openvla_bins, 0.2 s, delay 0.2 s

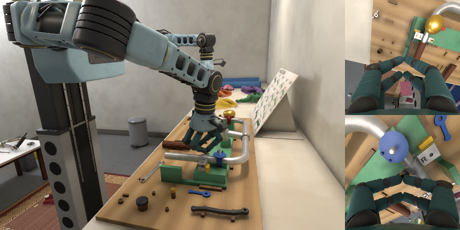R 93 114 668, 0 93 36, -87 18 -46, 0, tips 19 -8 109, 19 8 110, -19 6 107, -19 -5 108. L 167 -131 1045, 6 96 27, -5 27 -96, 0, tips 19 10 130, 19 -6 127, -19 -7 128, -19 9 128. Base. Camera 364, -6 -96 -26

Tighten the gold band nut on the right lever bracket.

130 128 128 129 152 135 0 128 128 128 128 128 128 128 128 128 128 128 128 128 128 128 128 128 128 0 128 112 117 128 149 110 128 149 110 128 106 110 128 128 128
